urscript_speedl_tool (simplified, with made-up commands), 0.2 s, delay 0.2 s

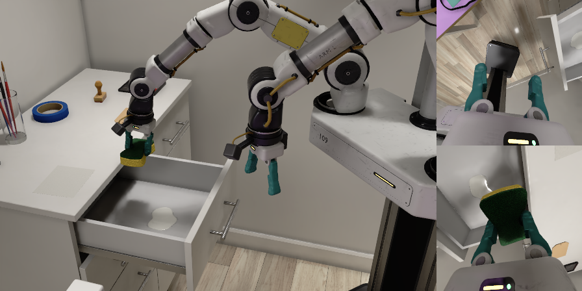R -222 679 1127, -15 99 5, -95 -16 28, 38. L 82 554 799, 0 100 0, -47 0 88, 72. Camera 1574, 0 51 86, 100 1 0

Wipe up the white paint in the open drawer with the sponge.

right: speedl(in_tool([0.158, -0.108, 0.099, 0.07, -0.03, 0.04]), a=5)
right: rq_move(128)
left: speedl(in_tool([0.000, 0.000, 0.000, 0.00, 0.00, 0.00]), a=5)
left: rq_move(0)
